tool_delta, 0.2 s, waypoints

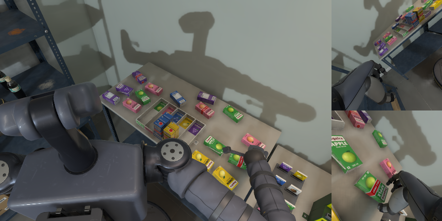R 367 836 399, 15 98 -8, 48 0 88, 38, tips 15 11 125, 15 83 125, 6 44 74, -10 40 66, -22 39 60. L -571 697 528, 0 100 0, -69 0 -73, 37, tips 15 -11 124, 15 -83 125, 6 -43 74, -10 -40 66, -22 -39 59. Camera 877, -1 77 64, 100 1 0

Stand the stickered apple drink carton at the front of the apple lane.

R503501512500500500491t500506500i500495500m500500501r500500500l501500499 L500500500500500500501t499500500i500500500m500499500r500499500l500500499
